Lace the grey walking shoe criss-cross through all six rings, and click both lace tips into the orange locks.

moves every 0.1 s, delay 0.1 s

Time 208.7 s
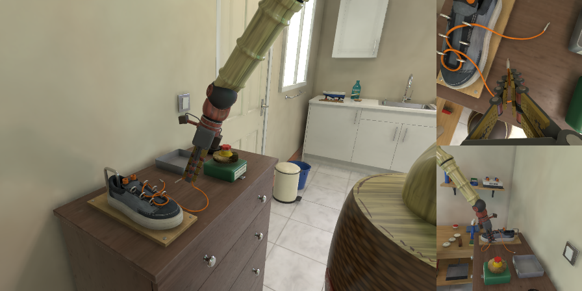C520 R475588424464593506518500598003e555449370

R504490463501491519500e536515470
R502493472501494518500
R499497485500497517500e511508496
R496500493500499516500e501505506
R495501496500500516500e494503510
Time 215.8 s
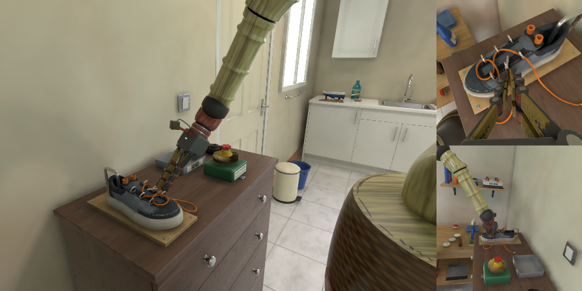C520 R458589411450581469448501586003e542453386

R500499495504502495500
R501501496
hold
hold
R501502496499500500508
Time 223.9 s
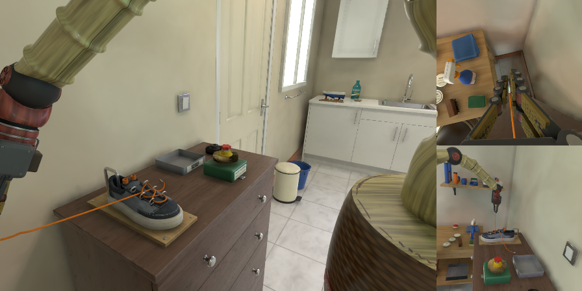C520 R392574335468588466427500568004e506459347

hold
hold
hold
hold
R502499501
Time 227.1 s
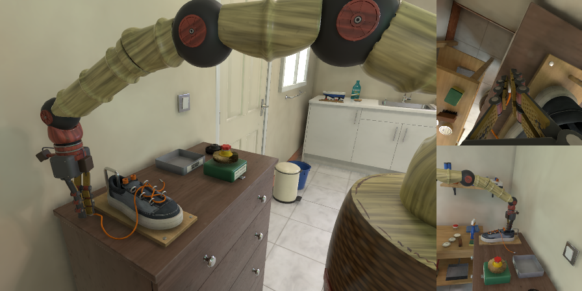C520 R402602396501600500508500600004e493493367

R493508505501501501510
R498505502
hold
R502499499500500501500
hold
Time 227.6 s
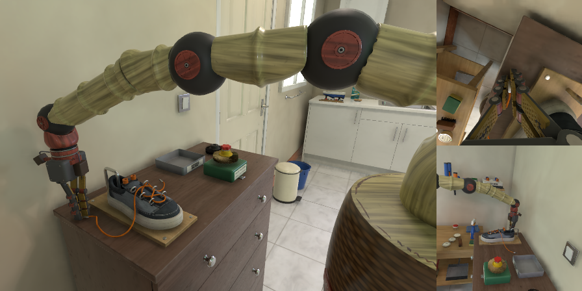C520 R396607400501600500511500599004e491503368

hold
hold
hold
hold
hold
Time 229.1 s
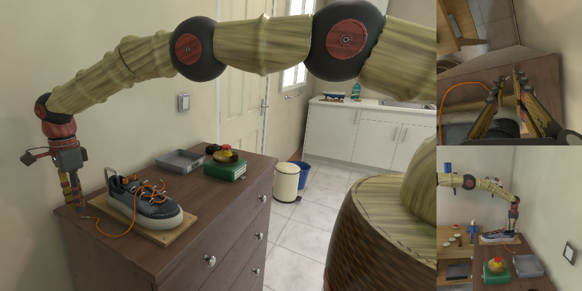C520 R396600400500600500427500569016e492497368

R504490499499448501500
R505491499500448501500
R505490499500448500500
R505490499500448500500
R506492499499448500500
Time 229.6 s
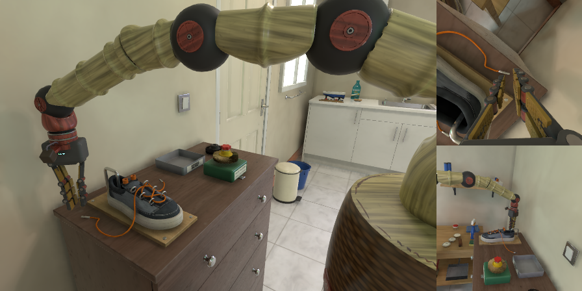C520 R397596399500600500401500485016e493492368

R507492499499448500500
R508492499500448501500
R509494499500448501500
R508493499500448500500
R509494499500448500500
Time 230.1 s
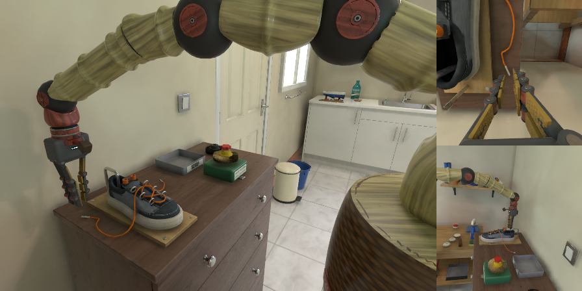C520 R399593399500600500451500413016e494486368

R509496498499448500500
R510497499499448500500
R509496499500448500500
R510497499500448500500
R509497498500448501500
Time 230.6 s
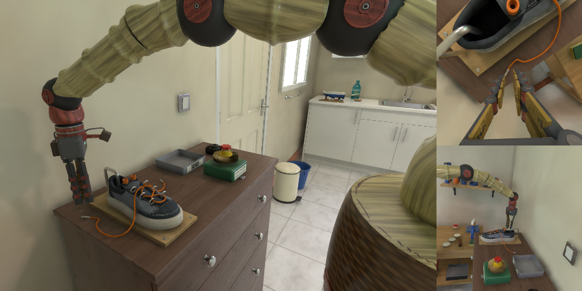C520 R403591399500600500547500412016e496481368

R510499498499448500500
R509499499500448500500
R509500499500449500500
R509502499499449501500
R508502499499448500500
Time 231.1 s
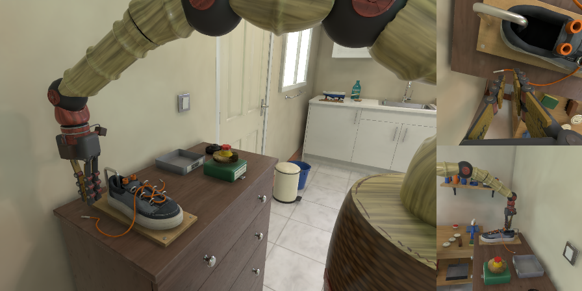C520 R407591398500600500598500483016e498477367

R508504499500448500500
R506504499500448501500
R505506499499449501500
R504510499500456500500
R504515499500466500500
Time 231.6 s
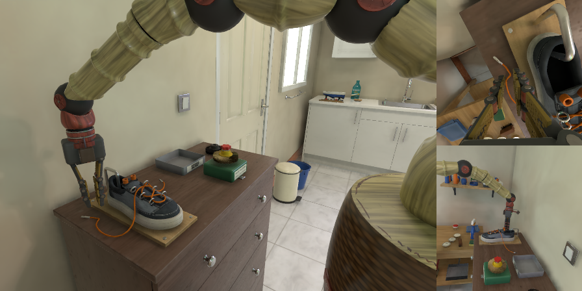C520 R410594398500600500575500566016e499476367

R503511499500481500500
hold
R501497500500499501500
Re498515501
R502498500500500500500
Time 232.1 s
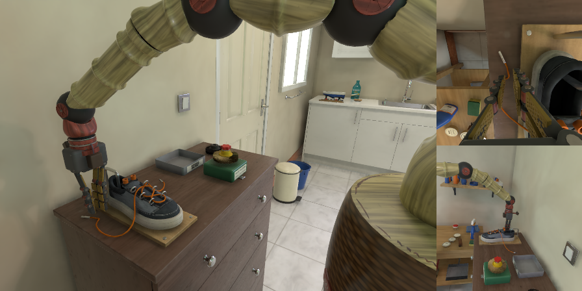C520 R410599398500600500550500586016e498478368

hold
hold
R499506499500499500500
R497514498500498500500
R497517498500498500500
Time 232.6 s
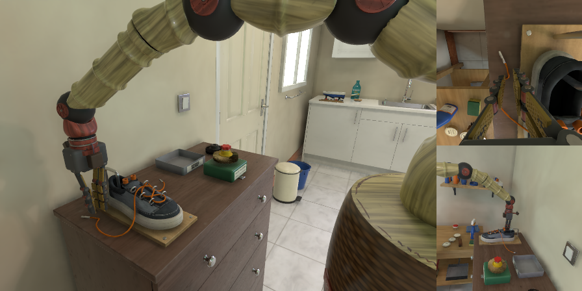C520 R410599398500600500550500587016e498480368

R498513499
R501510500
R502508500
R502504500
hold
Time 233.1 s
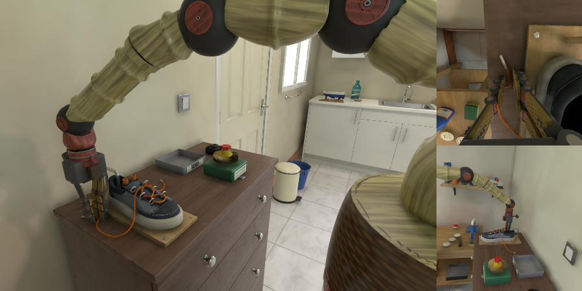C520 R408607398500600500548500588016e496486368

hold
R502504499
R503505499500500500492
R503506499500500500492
R503506499499500500492
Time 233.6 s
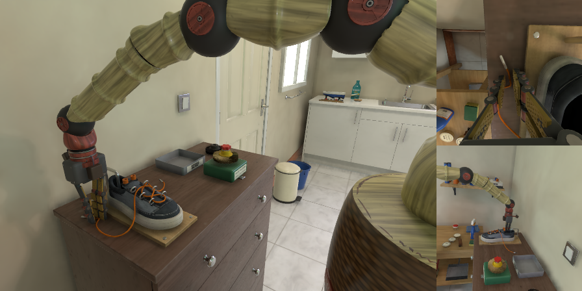C520 R409607398500600500548500588016e496486368

hold
R503505499499499499494
R502504497499499499494
hold
hold
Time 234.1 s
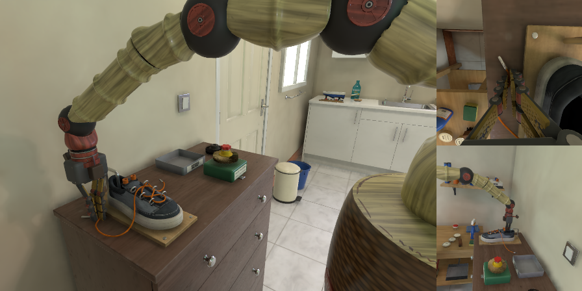C520 R409607398500600500548500588003e496487368

hold
hold
hold
hold
R505488493
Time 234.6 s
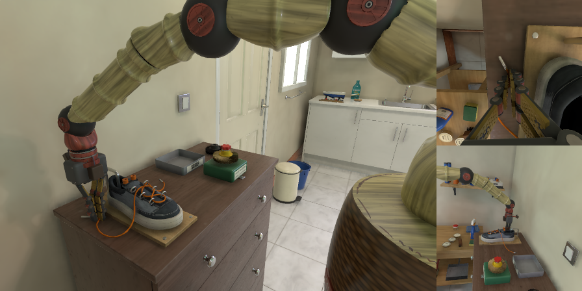C520 R409607398500600500548500588002e496487368

R510472489500501500500
R517460486502507502500
R524459482503514505500
R531470478506519509500
R533479477510520513500
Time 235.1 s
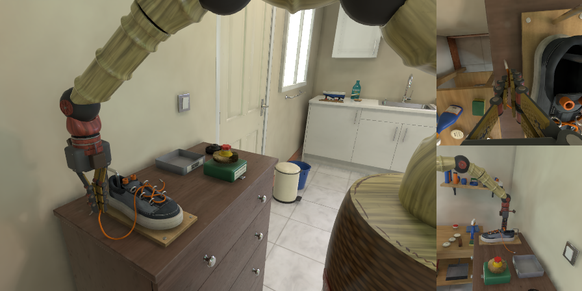C520 R416594392495600503559501581002e503470364

R533488478512519513500
R530490479512517512500
R528492481512516510500
R527492482512515509500
R527491484513515509500
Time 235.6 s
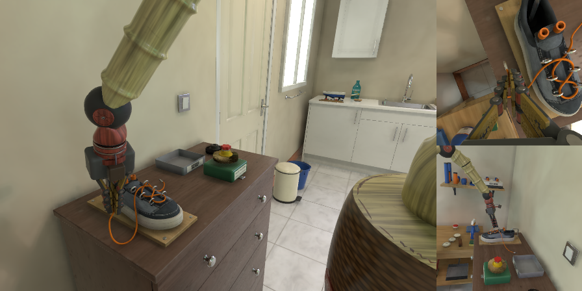C520 R431588381477594527580502560002e518449350

R530487486514515509500
R532484488516515510500
R525486494516511509500
R515493501515505508500
R506499507514501507500
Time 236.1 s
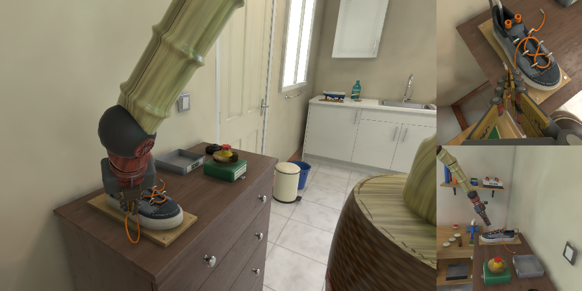C520 R445583375472579554591504542002e533449336

R503501509513500507500
R503501509514500507500
R505500508514500508500
R505499508514500508500
R504499509514500508500
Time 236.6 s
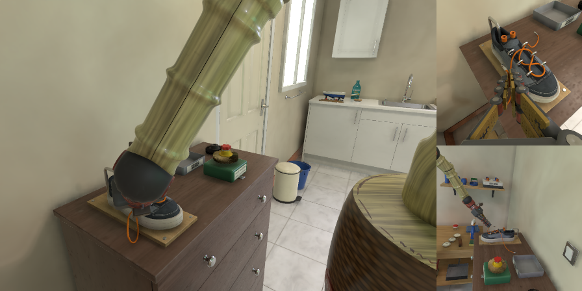C520 R446584379463561570590505543002e536458332

R504500510514500507500
R503501510514500507500
R502500507509500505500
R502499503
hold
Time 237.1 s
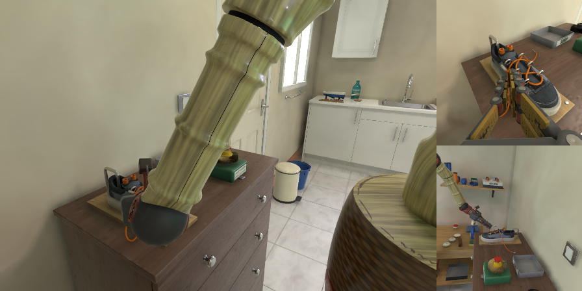C520 R446585382457541581590506544002e534469330

R503498501500500500500
hold
hold
hold
hold
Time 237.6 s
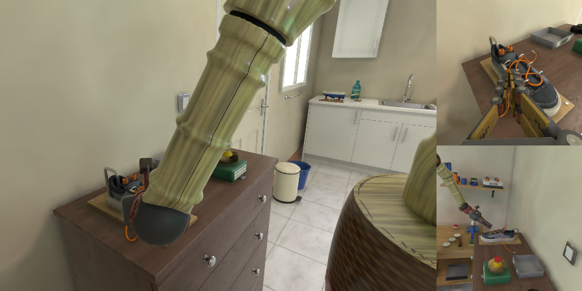C520 R447584382457541581590506544002e534469330

hold
R502500503500502500500
R503502505500504500500
R502503506500505500500
R501503506500505500500
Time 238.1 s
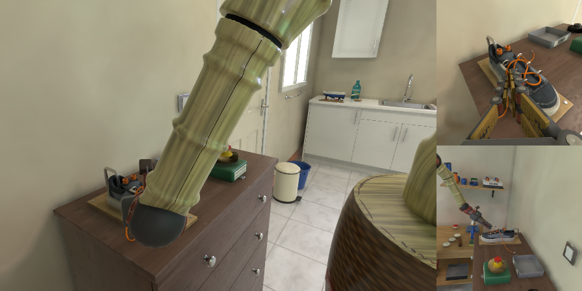C520 R447585384460541582591506541002e533470330

R501502507500505500500
R503502507500505500500
hold
hold
hold
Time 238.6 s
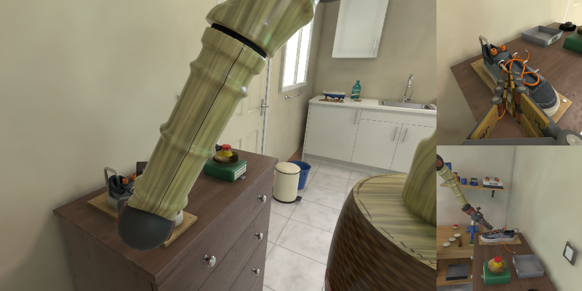C520 R447587386466541585594506534002e530472330

hold
R501499501
R501499501500501500500
hold
hold
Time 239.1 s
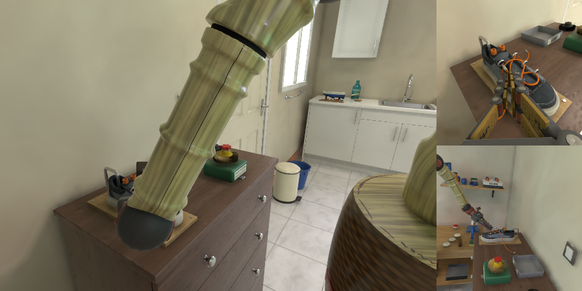C520 R447587386467541585594506534002e530472330

hold
R500498502
R499499503
R497499505
R497500505
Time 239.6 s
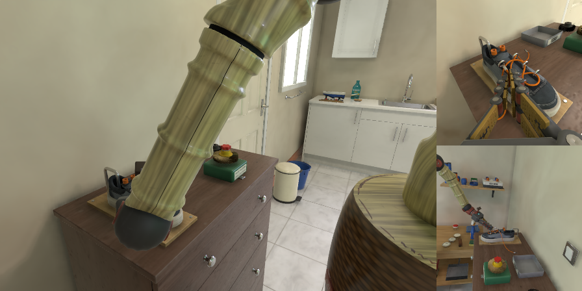C520 R447587386467541585594506533002e529473330

R497500506
R498501505
R499500504
hold
hold
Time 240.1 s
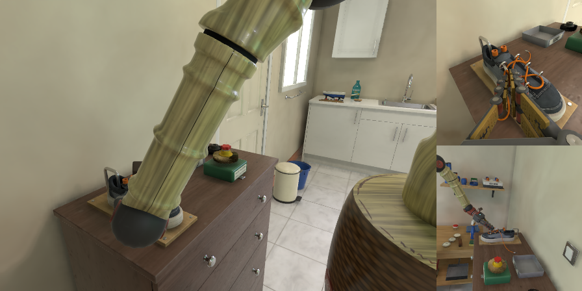C520 R445588388467541585594506533002e528474331

hold
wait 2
R498499499
R495499498
R493500499
R493500501
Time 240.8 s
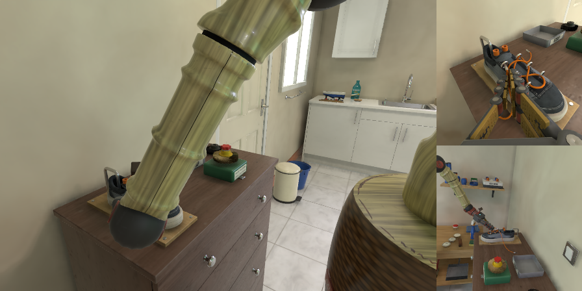C520 R444588388467541585594506533002e527474331

R494499502497505500500
R495497501493510500500
R496496501491513499500
R496497501490514499500
R496497501490515499500
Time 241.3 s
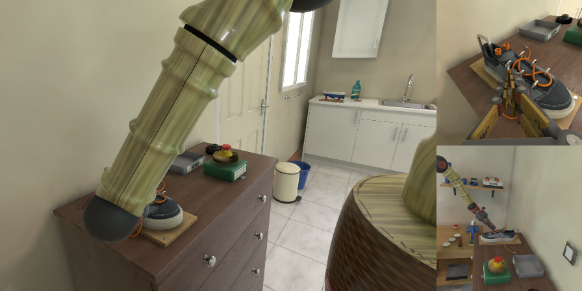C520 R440588388477547585597507522002e523474331

R496497501490515499500
R496497502490515498500
R497497503490514498500
R497496503489514500500
R498496504488513501500
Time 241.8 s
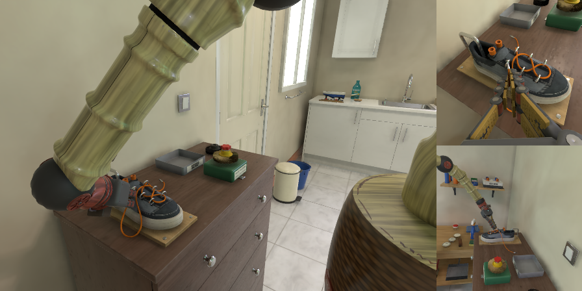C520 R437588388500562579600506496002e515474334

R498496505487512502500
R499497506487511502500
R498497506486509502500
R499497506485506502500
R500497507484501503500
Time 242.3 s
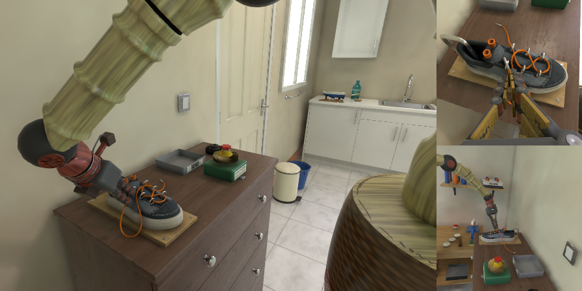C520 R436587390512576564597505476002e512471341

R501497507485497504500
R502498507492496503500
R502502506500497501500
hold
hold
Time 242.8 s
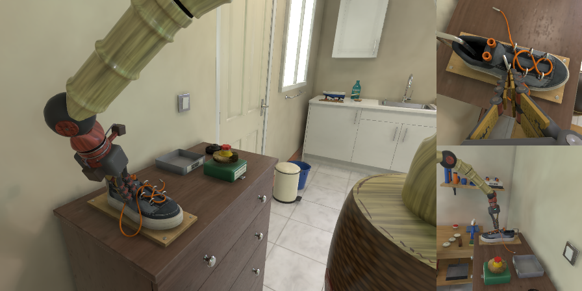C520 R436587393509588548597503476002e515466347

R500499502500499500500
hold
hold
R500499502500499500510
R500499502500500500509
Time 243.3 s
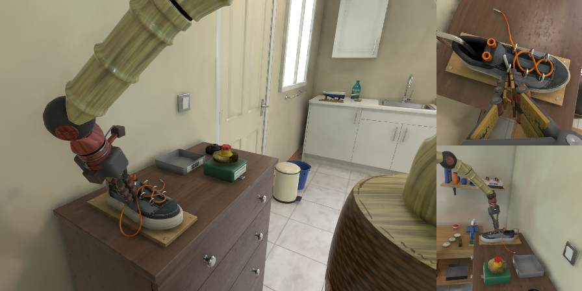C520 R436587393509587549597503476002e514467346

hold
hold
hold
hold
hold
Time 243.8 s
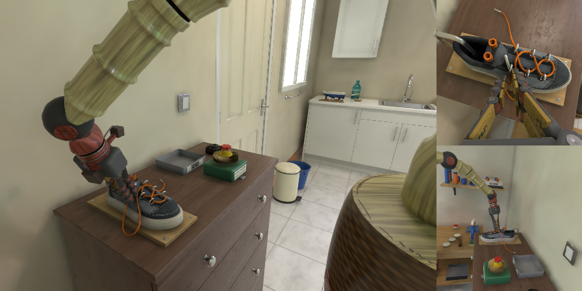C520 R435588394509587549597503476011e514467347

hold
hold
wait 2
R501493498
R501486496
R500479496
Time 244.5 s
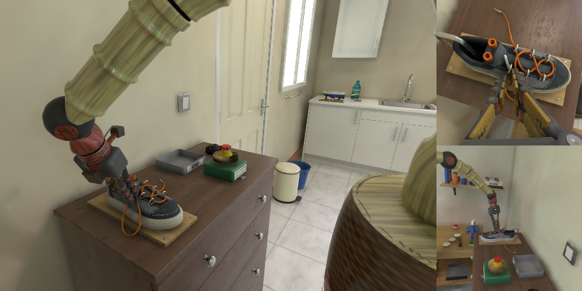C520 R435587393509587549597503476011e515466346

R501476497500502500500
R500478501496514500500
R500482504492529501500
R499488509489542503500
R500493511488547505500
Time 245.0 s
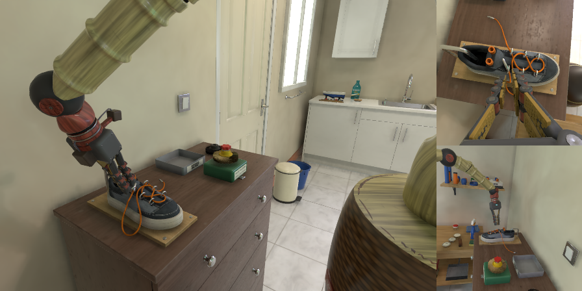C520 R435577392517589542591502459011e514463348

R502495512488550507500
R505495512489550509500
R506495512491550511500
R506495511493550513500
R506496510495551514500
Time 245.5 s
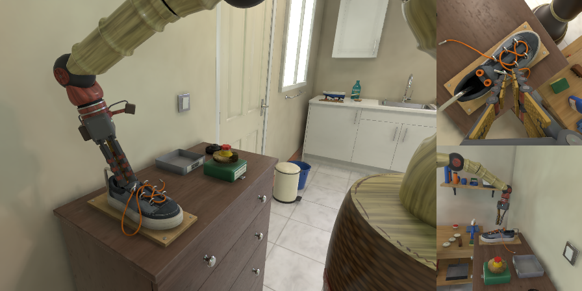C520 R435575398524597504530497405011e511467363

R506497509497550514500
R506498508500550514500
R506498507502550513500
R506497505505550513500
R506498504507549512500
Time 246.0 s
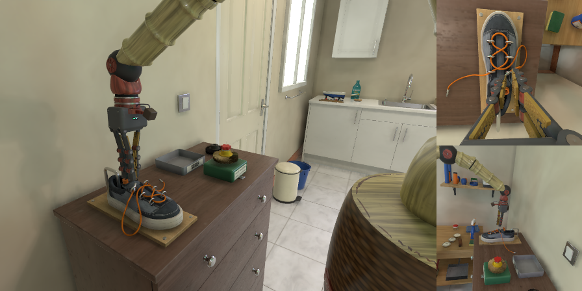C520 R437574403495599491447490416011e525457368

R504499503509545510500
R503501502509542508500
R501505501509538506500
R501512500509534504500
R501512499507525502500
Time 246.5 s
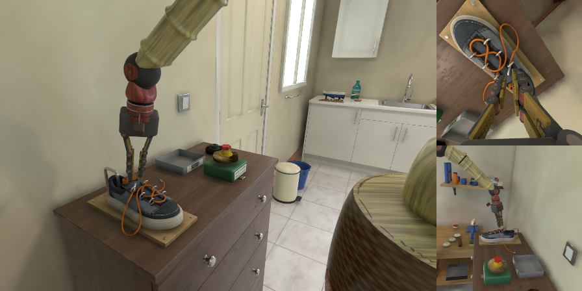C520 R439575405479597515405484474011e534450360

R501507499504513501500
hold
Re503512497
Re503512498
hold
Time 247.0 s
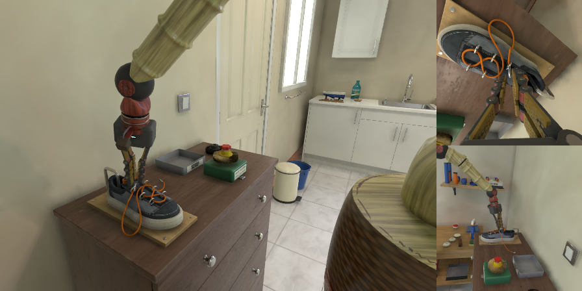C520 R439579405482595525402482496011e533452357

hold
R499501499501500500500
R498504499502501500500
R498506499503501500500
R499506499
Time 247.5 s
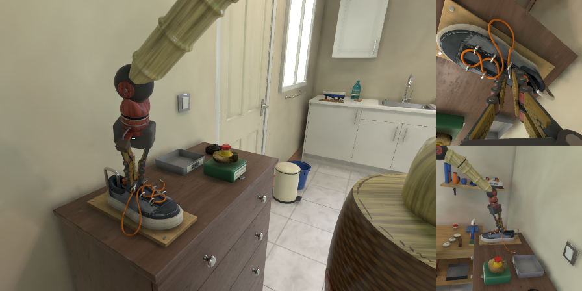C520 R438580405482595526402482496011e533455357

R500505499501501500500
R500504500
R500504501
R500505501
hold
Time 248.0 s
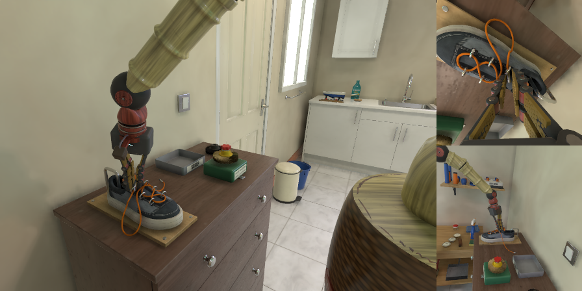C520 R437583404482594528402483497011e531457356

hold
R501503501500500501489
hold
hold
hold
